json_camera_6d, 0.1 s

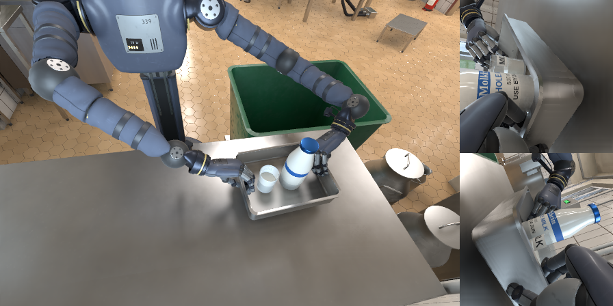R 35 106 661, 43 80 41, 89 -45 -6, 2, tips 45 41 120, 21 56 122, 4 59 121, -14 61 120, -28 75 109. L 291 57 730, 10 94 33, 97 -17 19, 0, tips 15 -39 124, 17 -51 124, 4 -52 125, -12 -51 121, -28 -51 110. Camera 651, 6 -59 -80
{"right": {"position": [0.035, 0.106, 0.661], "rotation": [-0.138, -0.393, 0.909, 0.890, -0.452, -0.061], "gripper": 0.002, "thumb": [0.045, 0.041, 0.120], "index": [0.021, 0.056, 0.122], "middle": [0.004, 0.059, 0.121], "ring": [-0.014, 0.061, 0.120], "little": [-0.028, 0.075, 0.109]}, "left": {"position": [0.291, 0.057, 0.730], "rotation": [-0.236, -0.298, 0.925, 0.967, -0.168, 0.192], "gripper": 0.000, "thumb": [0.015, -0.039, 0.124], "index": [0.017, -0.051, 0.124], "middle": [0.004, -0.052, 0.125], "ring": [-0.012, -0.051, 0.121], "little": [-0.028, -0.051, 0.110]}}

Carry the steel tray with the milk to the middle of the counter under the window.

{"right": {"position": [0.037, 0.103, 0.657], "rotation": [-0.107, -0.399, 0.911, 0.890, -0.447, -0.091], "gripper": 0.000, "thumb": [0.039, 0.070, 0.105], "index": [0.021, 0.046, 0.117], "middle": [0.005, 0.049, 0.115], "ring": [-0.012, 0.052, 0.116], "little": [-0.027, 0.076, 0.109]}, "left": {"position": [0.290, 0.054, 0.728], "rotation": [-0.242, -0.292, 0.925, 0.965, -0.168, 0.199], "gripper": 0.000, "thumb": [0.018, -0.070, 0.108], "index": [0.020, -0.036, 0.117], "middle": [0.005, -0.045, 0.121], "ring": [-0.012, -0.046, 0.119], "little": [-0.028, -0.048, 0.109]}}
